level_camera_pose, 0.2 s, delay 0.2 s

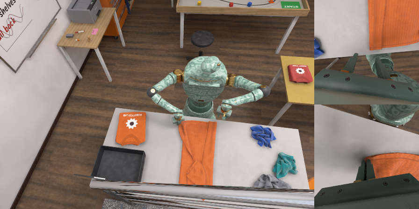R 45 1751 867, 0 100 -2, 96 0 29, 3. L 417 1564 822, 1 100 0, -87 1 49, 50. Base. Camera 1766, -8 85 53, 100 9 0
R511938467500600498596500529003 L604891455501600500413501549050 B500500500

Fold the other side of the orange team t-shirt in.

R513932468500600498597500524002
